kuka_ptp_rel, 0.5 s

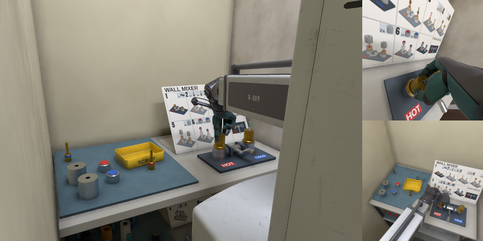R joints 10 84 41 -27 -57 49, 641 -165 101, -1 1 -100, 65 -76 -1, 32, tips 16 23 122, 24 70 123, 6 71 123, -8 29 70, -16 30 60. Torso joints 699. Base. Camera -147 353 433, 88 -39 -28, -40 -92 2

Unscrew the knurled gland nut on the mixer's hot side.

PTP_REL {A1 11.71, A2 0.21, A3 13.6, A4 48.83, A5 -0.99, A6 -86.67}
GRIP(17.5)
SET_middle({middle_x -0.7, middle_y -1.8, middle_z 0.2})
SET_ring({ring_x 0.1, ring_y -0.9, ring_z -3.0})
SET_little({little_x -0.5, little_y -0.4, little_z -1.6})
